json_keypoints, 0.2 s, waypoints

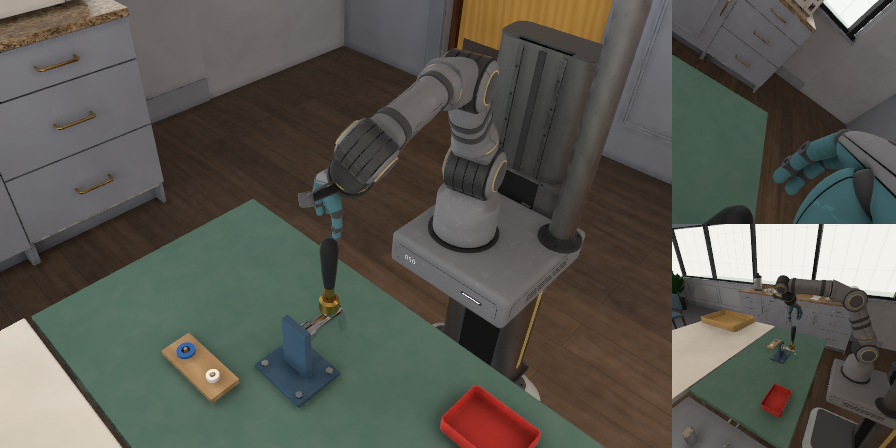R 445 -6 307, 0 0 -100, -44 -90 0, 50, tips 13 8 105, 20 70 105, 5 71 105. Base. Camera 943 516 899, -54 -55 -64, -72 70 0
{"arm": {"points": [444.9, -5.6, 426.9, 460.6, 25.7, 307.0, 430.2, -37.0, 306.8], "thumb": [12.8, 8.2, 104.6], "index": [19.7, 70.2, 105.5], "middle": [5.2, 70.6, 105.2]}, "base": [0.0, 0.0, 0.000]}

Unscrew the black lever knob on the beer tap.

{"arm": {"points": [444.3, -8.6, 414.6, 457.5, 18.7, 294.7, 430.5, -34.6, 294.4], "thumb": [12.8, 13.2, 104.6], "index": [19.7, 67.2, 105.5], "middle": [5.2, 67.6, 105.2]}, "base": [0.1, -0.2, 0.000]}
